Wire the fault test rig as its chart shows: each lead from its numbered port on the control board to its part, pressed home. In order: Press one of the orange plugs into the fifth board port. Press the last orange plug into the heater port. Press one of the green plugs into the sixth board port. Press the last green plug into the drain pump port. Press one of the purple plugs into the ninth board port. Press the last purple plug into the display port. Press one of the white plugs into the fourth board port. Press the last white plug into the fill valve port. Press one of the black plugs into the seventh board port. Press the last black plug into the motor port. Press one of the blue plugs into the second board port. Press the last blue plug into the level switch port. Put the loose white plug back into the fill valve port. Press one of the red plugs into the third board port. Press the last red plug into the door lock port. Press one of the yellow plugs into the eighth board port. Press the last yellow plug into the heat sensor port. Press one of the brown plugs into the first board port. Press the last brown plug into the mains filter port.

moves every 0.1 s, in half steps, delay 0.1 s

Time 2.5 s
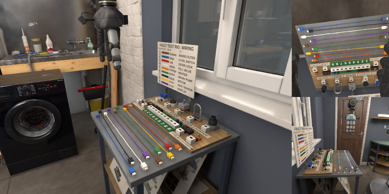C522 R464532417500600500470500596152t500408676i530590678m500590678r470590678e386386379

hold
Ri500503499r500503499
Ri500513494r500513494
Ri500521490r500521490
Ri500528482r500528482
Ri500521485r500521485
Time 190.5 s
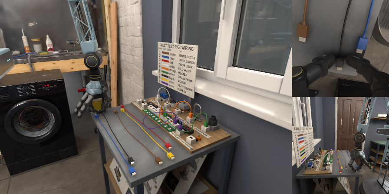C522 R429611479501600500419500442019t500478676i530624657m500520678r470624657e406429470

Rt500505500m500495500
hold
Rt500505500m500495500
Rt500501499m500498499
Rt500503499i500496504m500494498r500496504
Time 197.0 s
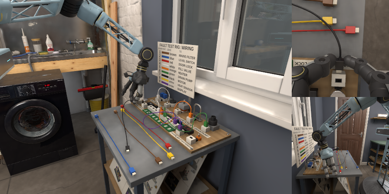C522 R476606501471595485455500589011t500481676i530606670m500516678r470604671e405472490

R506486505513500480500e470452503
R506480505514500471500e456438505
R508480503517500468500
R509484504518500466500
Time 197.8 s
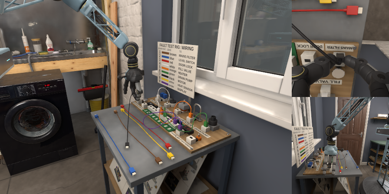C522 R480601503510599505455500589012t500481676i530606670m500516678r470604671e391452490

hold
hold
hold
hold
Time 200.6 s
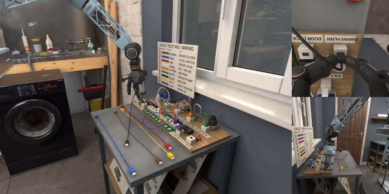C522 R485602505509599512455493589009t500483675i530595676m500516678r470594676e398452487

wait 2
R500504500
R502500501t500515494m500475489
R502498501t500505498m500491497
Rt500500499m500500501
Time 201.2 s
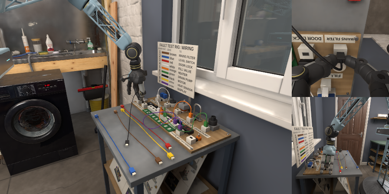C522 R485602505508599512455493589009t500483675i530595676m500516678r470594676e398452487

Rt500500499m500501500
Rt500500499
Rt500500499m500500499
R500500500t500497500i500502499m500503499r500502499
Rt500493500i500511494m500506499r500511495
Rt500492501i500520489m500507500r500520489
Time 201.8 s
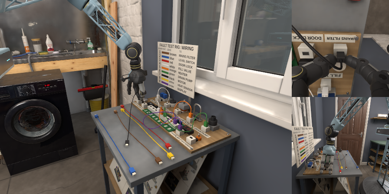C522 R485602505508599512455493589018t500479675i530597675m500520678r470597675e398452487

Rt500495501i500520488m500504500
R500500500499500502500t500498501i500515491r500516490
R497498500488498509500i500512491r500512491
R494496501478492516500i500508493r500510492e492538517
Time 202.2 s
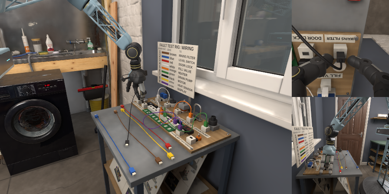C522 R485602505506599509455495589027t500474676i530620662m500524678r470618662e397454488

R494496501479462512500i500505496e510514500
R500498497489428504500i500505496
R501498496497410500500i500505496
R498500499500408500500r500501499
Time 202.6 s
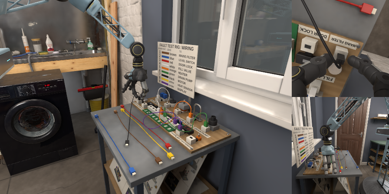C522 R484601504500600500421500562026t500474676i530624658m500524678r470624658e400454487

R499502502500408500500
R501498498500406500500e536474472
R501498498500404500500
R500500500500404500500
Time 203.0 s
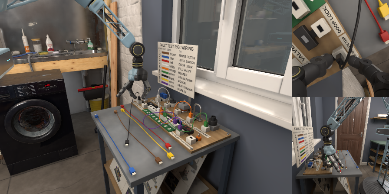C522 R484601504501600500400501497026t500474676i530623658m500524678r470624657e407449481

R499500502499410502500i500502498
R500500500499442502500
hold
hold
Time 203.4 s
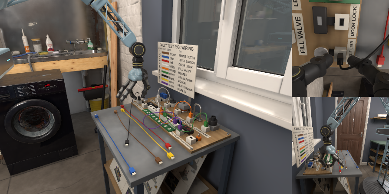C522 R484601504500600500411500455026t500474676i530623659m500524678r470625657e411447478

Rt500502500i500502498m500499500
Rt500505500m500496500
hold
Rt500505500m500496500
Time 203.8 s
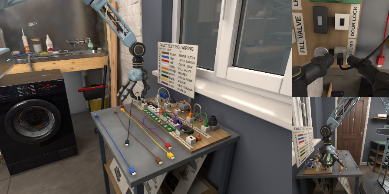C522 R484601504500600500411500455021t500477676i530622659m500521678r470625657e411447478

Rt500505500m500496500
Rt500505500m500496500
Rt500505500m500496500
Rt500505500m500496500
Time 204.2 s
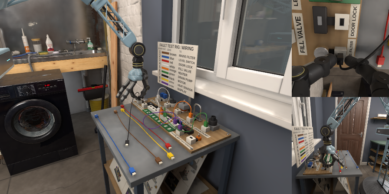C522 R484601504500600500410500455012t500482676i530622659m500517678r470625657e411447478

Rt500499500m500496500
Rt500499500m500496501
Rt500508497i500501499m500490496r500498502
Rt500517493i500498502m500479490r500493506
R500496500t500524489i500494505m500470483
